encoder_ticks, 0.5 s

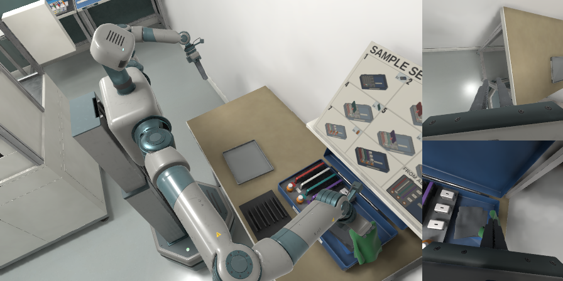R joints 81 86 -96 101 58 -52 21, 587 -670 149, 51 -24 -82, 5 -95 31, 2. L joints 62 89 -79 109 107 -58 14, 461 469 117, 14 -42 -90, 0 -90 43, 23. Torso joints 748. Base. Camera 135 -803 1078, 12 63 -77, 90 -40 -18
2969,3028,956,3202,2707,1462,2285,2,2750,3056,1146,3292,3265,1388,2205,23,748,0,0,2048

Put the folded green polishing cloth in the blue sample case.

2946,3002,951,3230,2657,1454,2361,2,2750,3056,1146,3293,3265,1388,2205,23,748,0,0,2048
